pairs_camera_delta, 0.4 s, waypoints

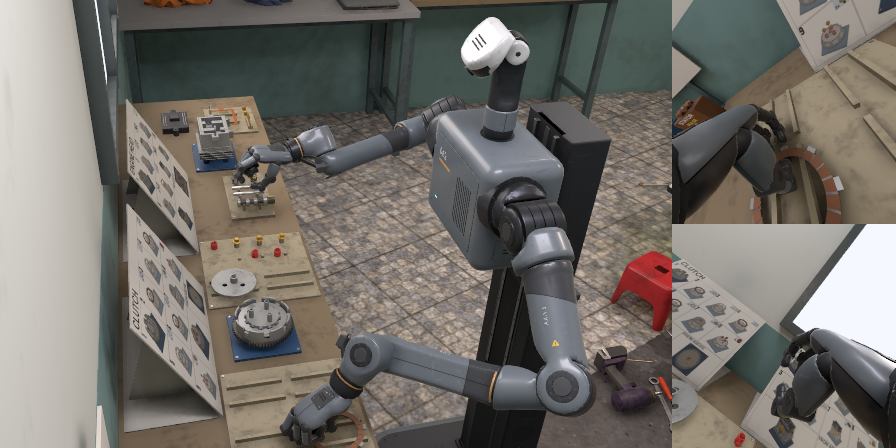R -226 -98 1854, -62 76 17, -67 -40 -63, 14, tips 17 25 108, 26 67 109, 6 44 75, -13 40 66. L -49 414 1444, -4 83 55, 89 -22 40, 14, tips 17 -25 107, 26 -67 109, 6 -44 74, -13 -40 66. Base. Camera 1154, 4 -83 -55

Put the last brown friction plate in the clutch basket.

R: position x=+0 y=+0 z=+0 grip=+1 thumb thumb_x=+0 thumb_y=+0 thumb_z=+0 index index_x=+0 index_y=+0 index_z=+0 middle middle_x=+0 middle_y=+0 middle_z=+0 ring ring_x=+0 ring_y=+0 ring_z=+0 | L: position x=+0 y=+0 z=+0 rotation rx=+0.0 ry=-0.7 rz=+0.2 grip=-6 thumb thumb_x=+0 thumb_y=-3 thumb_z=+0 index index_x=+0 index_y=+6 index_z=+0 middle middle_x=+0 middle_y=+0 middle_z=+0 ring ring_x=+0 ring_y=+0 ring_z=+0 | base forward=+0 left=+0 turn_left=-0.1
